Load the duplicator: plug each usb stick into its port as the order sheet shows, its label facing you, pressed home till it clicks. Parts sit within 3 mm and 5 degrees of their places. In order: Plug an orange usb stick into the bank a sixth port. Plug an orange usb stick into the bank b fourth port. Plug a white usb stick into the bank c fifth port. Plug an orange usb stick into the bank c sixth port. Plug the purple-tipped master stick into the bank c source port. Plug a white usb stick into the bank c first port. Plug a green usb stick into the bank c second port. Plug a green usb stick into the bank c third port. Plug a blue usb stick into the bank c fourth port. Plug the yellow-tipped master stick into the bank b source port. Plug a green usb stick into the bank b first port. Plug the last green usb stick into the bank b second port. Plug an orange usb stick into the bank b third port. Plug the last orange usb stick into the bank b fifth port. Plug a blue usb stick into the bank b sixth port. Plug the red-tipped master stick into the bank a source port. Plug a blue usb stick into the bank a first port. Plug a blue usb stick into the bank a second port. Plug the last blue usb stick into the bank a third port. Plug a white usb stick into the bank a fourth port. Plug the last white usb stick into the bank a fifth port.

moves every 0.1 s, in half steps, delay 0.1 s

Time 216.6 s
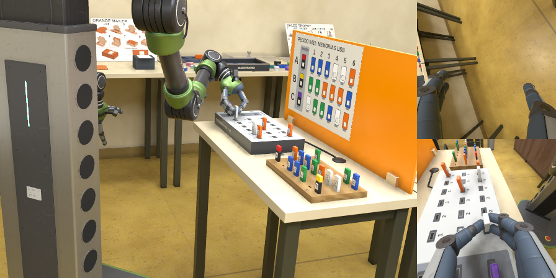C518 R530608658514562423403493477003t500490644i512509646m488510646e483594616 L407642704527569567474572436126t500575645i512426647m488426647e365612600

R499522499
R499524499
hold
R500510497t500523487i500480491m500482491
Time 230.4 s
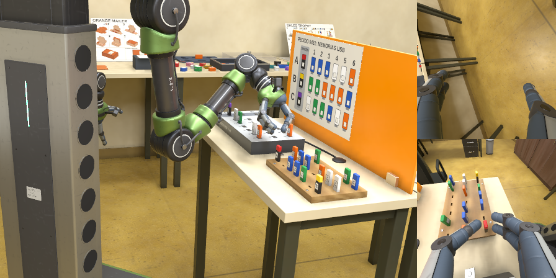C518 R557599575511563423402493480017t500483645i512517646m488516646e479611571 L407642704527569567474572436126t500575645i512426647m488426647e365612600

R544506355499500501500
R544506358499500501500
R543512365499500501500
R539520381499500501500
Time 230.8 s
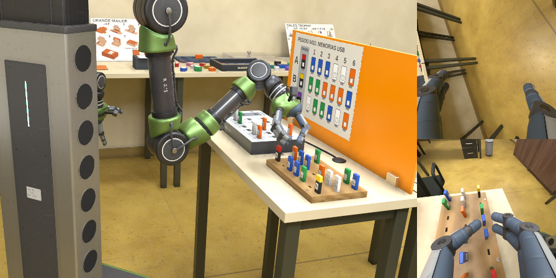C518 R564600553509563423402491481017t500483645i512517646m488516646e476611566 L407642704527569567474572436126t500575645i512426647m488426647e365612600

R528540412
R518560445
R507570473
R503568489
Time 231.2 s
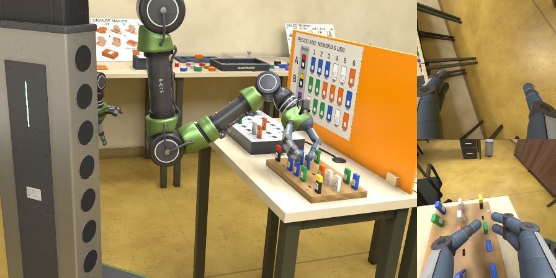C518 R569606539508562422402490481017t500483645i512517646m488516646e474611564 L407642704527569567474572436126t500575645i512426647m488426647e365612600

R499554496
R499540499
R499524499
hold
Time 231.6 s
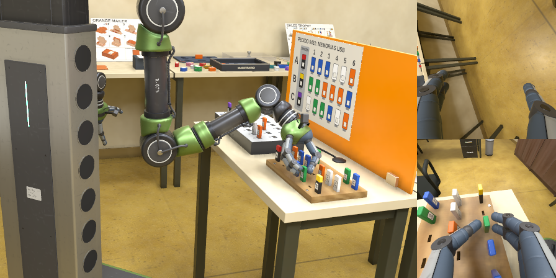C518 R569615538509562422402490481017t500483645i512517646m488516646e469612563 L407642704527569567474572436126t500575645i512426647m488426647e365612600

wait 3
R499500499i500499500m500499500
R500502500t500504499i500497499m500497499
Rt500503500i500496500m500496500
Rt500503501i500496501m500496501
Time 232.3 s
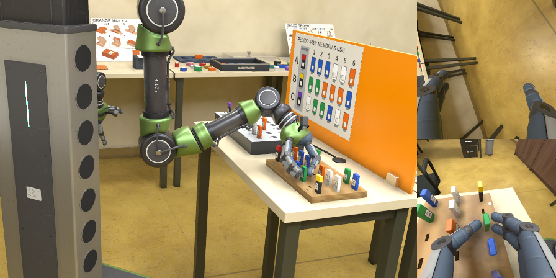C518 R569616538509562422402490481015t500483645i512516646m488516646e468612563 L407642704527569567474572436126t500575645i512426647m488426647e365612600

Rt500503501i500497501m500497501
Rt500504500i500496500m500496500
Rt500502499i500497499m500497499
Rt500505498i500495498m500495498
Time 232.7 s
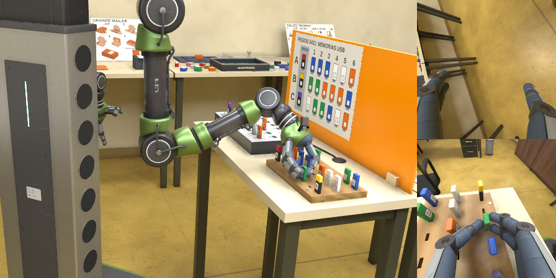C518 R569617538509562422402490481008t500487645i512512647m488512647e468612563 L407642704527569567474572436126t500575645i512426647m488426647e365612600

Rt500508496i500493497m500493497
R499496499t500508497i500494498
R499484499
R499468499
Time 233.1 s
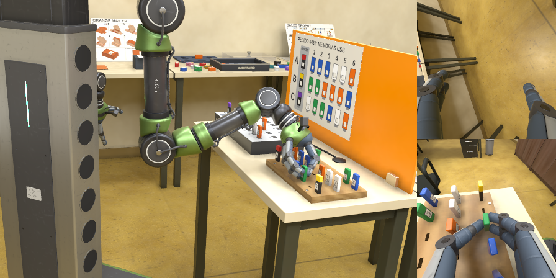C518 R569617538509562422402490481005t500488644i512510646m488510646e468612563 L407642704527569567474572436126t500575645i512426647m488426647e365612600

R499444499
R497426500
R497414500
R497410506
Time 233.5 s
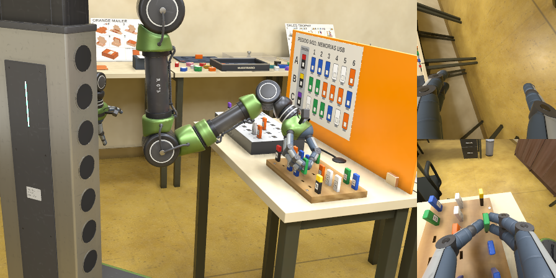C518 R569610538509562422402490481005t500489645i512510646m488510646e471612563 L407642704527569567474572436126t500575645i512426647m488426647e365612600

R488424533
R476440564
R464462599
R456476622
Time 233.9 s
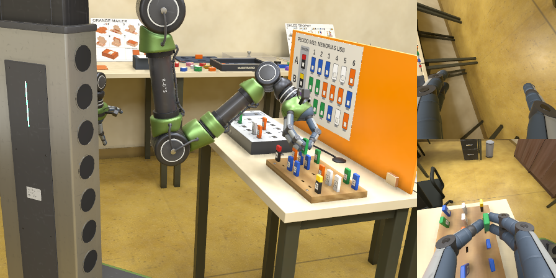C518 R568597543509562422402490481005t500489645i512510646m488510646e478611565 L407642704527569567474572436126t500575645i512426647m488426647e365612600

R452486635
R452488640
R452490640
R450492642
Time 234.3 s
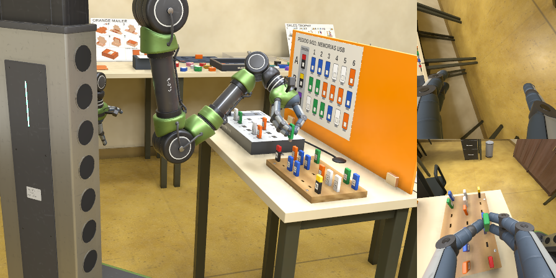C518 R561594563510562422402490480005t500489645i512510646m488510646e480611569 L407642704527569567474572436126t500575645i512426647m488426647e365612600

R450492642
R449492643
R452492643
R452492643
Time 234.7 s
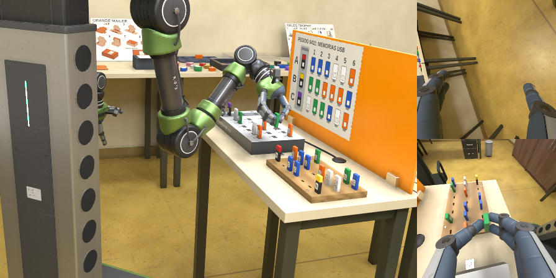C518 R554593586510562422402490480005t500489645i512510646m488510646e483609577 L407642704527569567474572436126t500575645i512426647m488426647e365612600

R452492643
R452490643501500499500
R450490642500496497500
R449492640500494494500
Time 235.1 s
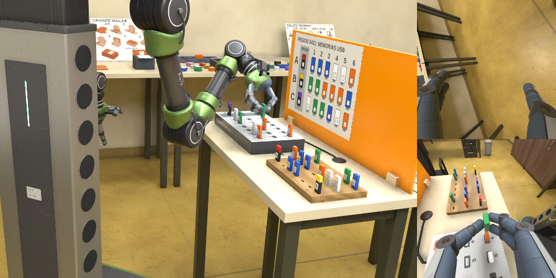C518 R546592609510562422402491481005t500489645i512510646m488510646e486606590 L407642704527569567474572436126t500575645i512426647m488426647e365612600

R450498633501492493500
R456506622
R467526591
R478548560501500501500
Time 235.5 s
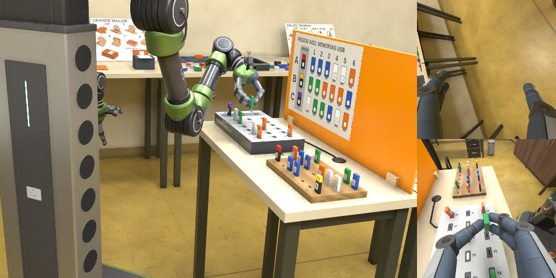C518 R539591631514561422403494477005t500489645i512510646m488510646e485601602 L407642704527569567474572436126t500575645i512426647m488426647e365612600

R489560531501504504500
R496562513501506507500
R499552504503506506500
R500540500501506504500
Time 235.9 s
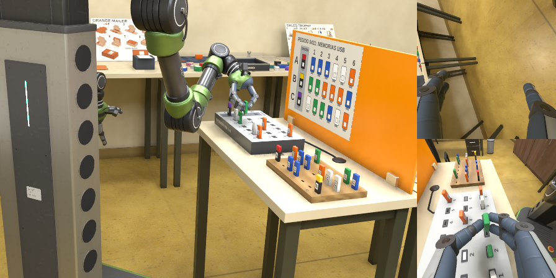C518 R536599639513561422403492478005t500489645i512510646m488510646e485600605 L407642704527569567474572436126t500575645i512426647m488426647e365612600

hold
R500510497
hold
hold
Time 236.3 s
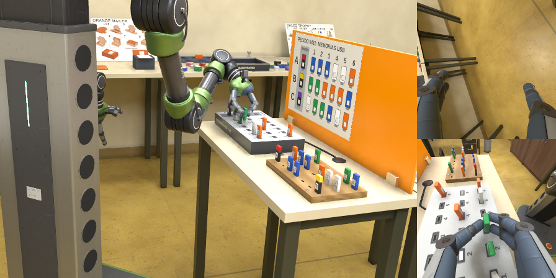C518 R536604639510562422402491481005t500489645i512510646m488510646e485601604 L407642704527569567474572436126t500575645i512426647m488426647e365612600

hold
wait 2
R499508496501494499500t500513494i500489495m500489495
R499516493503492497500t500521489i500482492m500482492
R499520493503492497500t500523487i500480490m500480490
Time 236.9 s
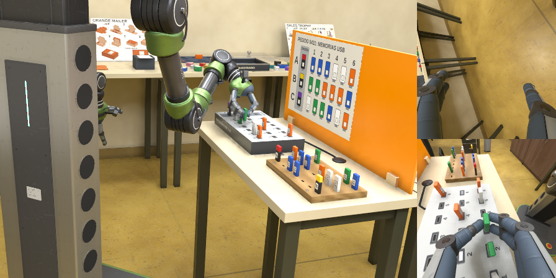C518 R536605639510562422402491480004t500489644i512510646m488510646e485601604 L407642704527569567474572436126t500575645i512426647m488426647e365612600

R499518493
R499516496
R500516497
R499520499
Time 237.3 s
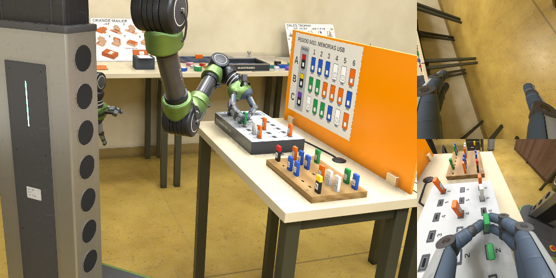C518 R536608638513563423403492477003t500490644i512510646m488510646e483602601 L407642704527569567474572436126t500575645i512426647m488426647e365612600

R499524499
R500524497
R500522497
R500506497
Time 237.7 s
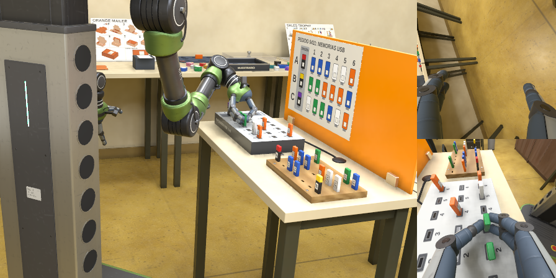C518 R536610638514563423403493477003t500490644i512510646m488510646e483603600 L407642704527569567474572436126t500575645i512426647m488426647e365611600

R500498497
R500496497
hold
hold
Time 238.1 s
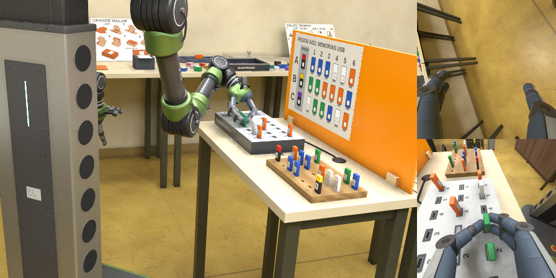C518 R536610638514563423403492477003t500490644i512510646m488510646e483603600 L407643704527569567474572436126t500575645i512426647m488426647e365612600

hold
Rt500512495i500490496m500490496
Rt500501500i500499500m500499500
Rt500499500i500501500m500501500
R499496499t500498500i500502500m500502500
R500484497t500497499i500503499m500503499
R500466497
